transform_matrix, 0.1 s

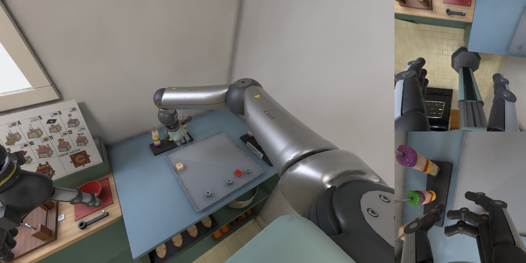R 683 -288 125, 23 -28 -93, -96 -23 -17, 7, tips 0 -39 145, 23 18 146, 0 -15 123, -23 -20 110. L 389 133 365, 0 0 -100, 0 -100 0, 126, tips 0 76 145, 23 -74 147, 0 -74 147, -23 -74 147. Base. Head -32 42. Camera 127 -45 726, 63 -39 -67, -53 -85 0
right matrix: 0.162 -0.959 0.233 0.683 -0.932 -0.227 -0.283 -0.288 0.324 -0.171 -0.930 0.125; gripper: 0.007; thumb: 0.000 -0.039 0.145; index: 0.023 0.018 0.146; middle: 0.000 -0.015 0.123; ring: -0.023 -0.020 0.110
left matrix: 1.000 0.001 -0.002 0.389 0.001 -1.000 0.001 0.133 -0.002 -0.001 -1.000 0.365; gripper: 0.126; thumb: 0.000 0.076 0.145; index: 0.023 -0.074 0.147; middle: 0.000 -0.074 0.147; ring: -0.023 -0.074 0.147
base: 0.000 0.000 0.000
head: -0.554 0.728

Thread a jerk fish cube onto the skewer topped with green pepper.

right matrix: 0.016 -0.983 0.181 0.670 -0.944 -0.074 -0.320 -0.271 0.328 -0.166 -0.930 0.117; index: 0.023 0.018 0.147
